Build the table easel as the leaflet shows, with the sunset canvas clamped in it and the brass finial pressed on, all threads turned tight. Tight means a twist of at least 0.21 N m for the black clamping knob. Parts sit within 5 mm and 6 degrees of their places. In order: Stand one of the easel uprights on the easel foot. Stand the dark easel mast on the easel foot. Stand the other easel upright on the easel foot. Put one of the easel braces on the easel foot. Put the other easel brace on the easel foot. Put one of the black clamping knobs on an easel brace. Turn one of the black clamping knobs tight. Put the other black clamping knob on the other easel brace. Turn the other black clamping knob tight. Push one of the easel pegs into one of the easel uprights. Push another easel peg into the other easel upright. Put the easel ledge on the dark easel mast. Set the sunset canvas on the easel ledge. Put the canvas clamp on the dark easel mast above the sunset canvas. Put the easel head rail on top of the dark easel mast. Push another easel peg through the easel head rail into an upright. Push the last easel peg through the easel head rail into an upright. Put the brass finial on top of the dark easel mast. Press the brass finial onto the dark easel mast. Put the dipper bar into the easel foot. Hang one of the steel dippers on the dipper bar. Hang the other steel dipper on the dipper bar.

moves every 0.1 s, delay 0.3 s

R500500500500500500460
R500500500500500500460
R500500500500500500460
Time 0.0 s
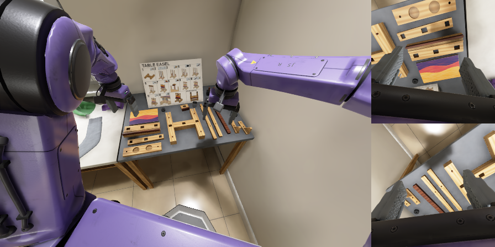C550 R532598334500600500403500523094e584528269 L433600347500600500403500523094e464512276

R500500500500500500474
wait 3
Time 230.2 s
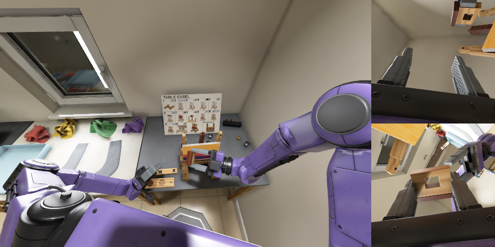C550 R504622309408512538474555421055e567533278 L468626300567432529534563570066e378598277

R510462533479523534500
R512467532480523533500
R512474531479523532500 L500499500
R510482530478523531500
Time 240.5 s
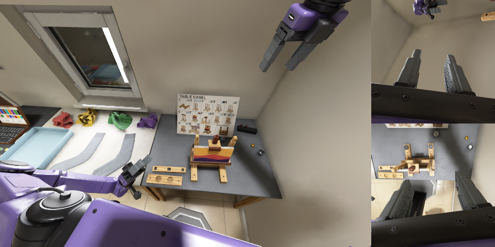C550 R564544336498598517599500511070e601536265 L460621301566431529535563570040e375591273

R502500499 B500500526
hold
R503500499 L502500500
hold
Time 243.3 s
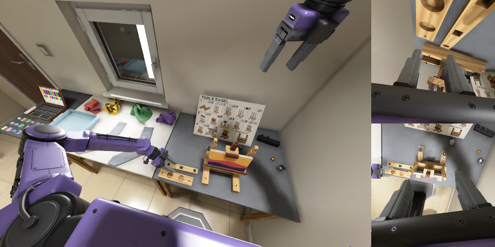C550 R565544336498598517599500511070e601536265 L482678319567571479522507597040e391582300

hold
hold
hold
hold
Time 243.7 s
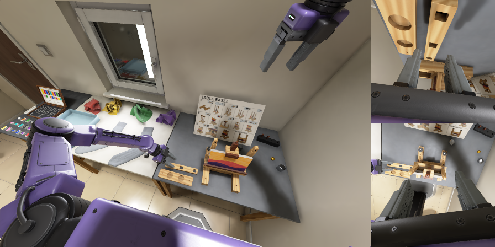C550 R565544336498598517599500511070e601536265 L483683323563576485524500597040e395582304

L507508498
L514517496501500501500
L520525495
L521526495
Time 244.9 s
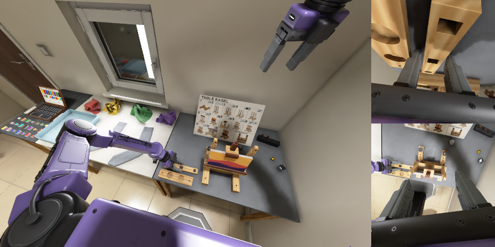C550 R565544336498598517599500511070e601536265 L493695320562577485523500597040e406590310

hold
hold
hold
L500498500
L500487500
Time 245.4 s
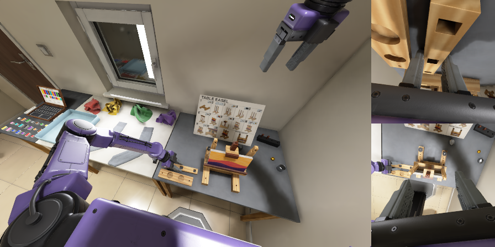C550 R565544336498598517599500511070e601536265 L493695320562577485523500597031e406590310

L500473500
L502455500
L504442499
L506433499
L507430499
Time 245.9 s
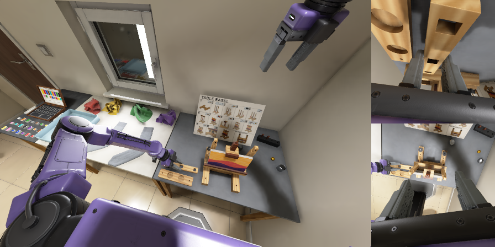C550 R565544336498598517599500511070e601536265 L493687320562577486523499597031e404583310

L508428499e488453486
L508428499
L508428499
L508428499
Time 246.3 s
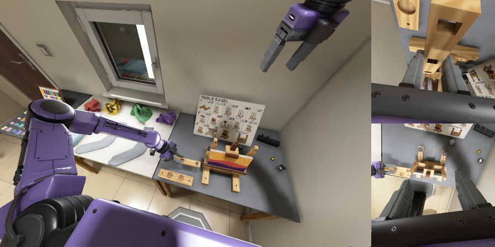C550 R565544336498598517599500511070e601536265 L495658320562577486523499597031e401564308

L508428500
L508428500
L510428499
L514429499
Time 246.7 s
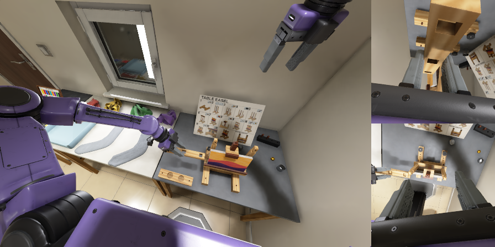C550 R565544336498598517599500511070e601536265 L498632320562577486523499597031e397550300

L524434499
L536441499
L550456498
L562471498
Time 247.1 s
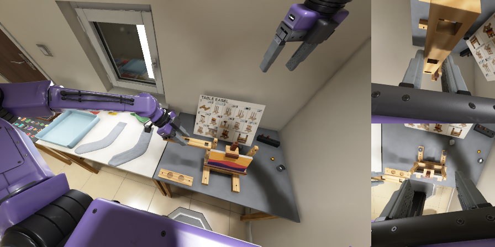C550 R565544336498598517599500511070e601536265 L503609320562577486523499597031e397540294

L569486498
L571495499
L570504498500499499500
L567511498
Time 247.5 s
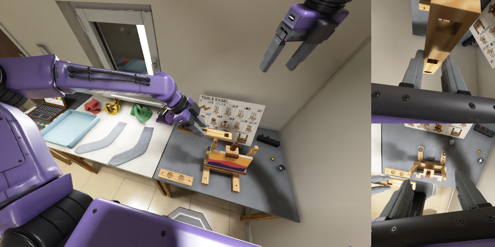C550 R565544336498598517599500511070e601536265 L523597319561578485524500597031e415530298

L555521498
L541528499
L523530500
L509526501
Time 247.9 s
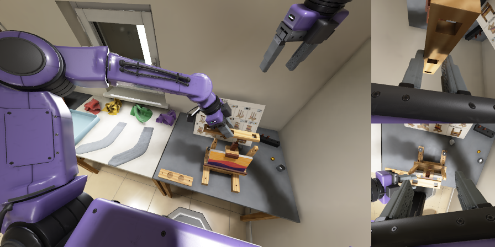C550 R565544336498598517599500511070e601536265 L548600318561578485523500597031e438529304

L500517502
hold
hold
L500500500
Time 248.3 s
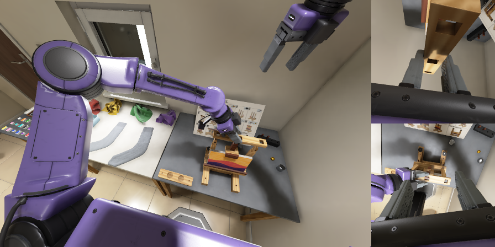C550 R565544336498598517599500511070e601536265 L554609318562577485523500597031e445533307

hold
hold
hold
hold
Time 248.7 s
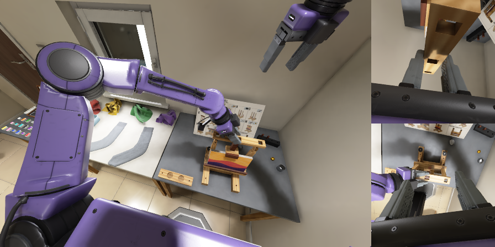C550 R565544336498598517599500511070e601536265 L554610319562577486523500597031e445534307

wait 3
L500501500
L499502500
L499503500
L500504500
L500505500
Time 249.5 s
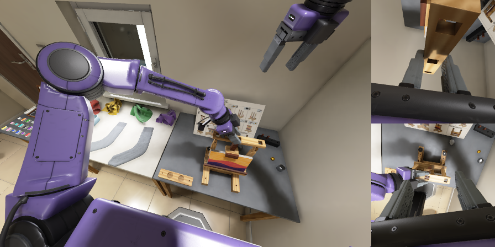C550 R565544336498598517599500511070e601536265 L554610319562577486523500597031e445534307

L500506500
L500507500
L500507499
L500506499
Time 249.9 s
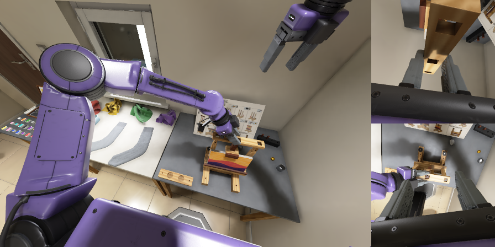C550 R565544336498598517599500511070e601536265 L554612319562577486523500597031e446534308

L499506499
L499506500
L500506500
L500506500
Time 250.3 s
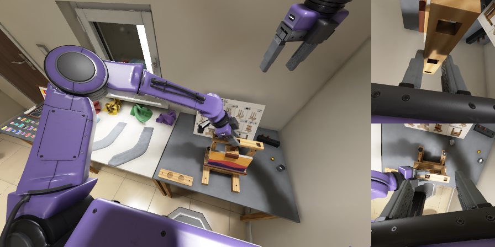C550 R565544336498598517599500511070e601536265 L554615319562577486523500597031e446535308

L500507500
L500507500
L500506500
L500506500
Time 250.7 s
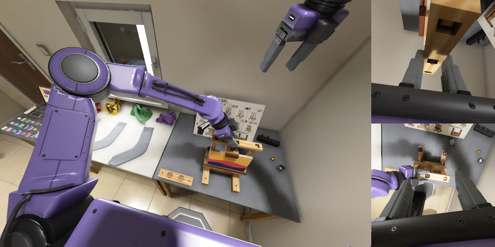C550 R565544336498598517599500511070e601536265 L554617319562577486523500597031e447537309

L500506500
L500507500
L500507500
L499507500
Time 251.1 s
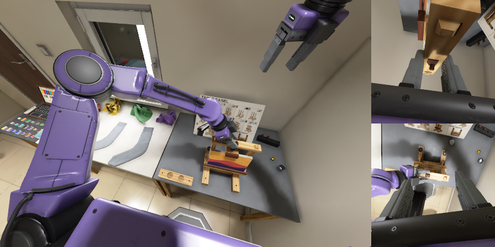C550 R565544336498598517599500511070e601536265 L554620319562577486523500597031e448538310

L499506500
L499506499
L500505499
hold
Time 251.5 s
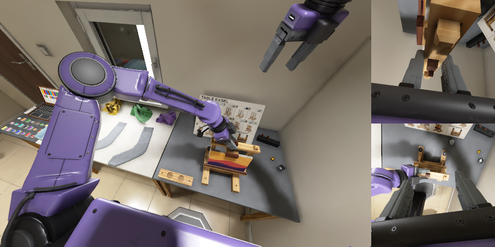C550 R565544336498598517599500511070e601536265 L554622319562577486523500597031e448539311

hold
hold
L500502500500500500500
hold
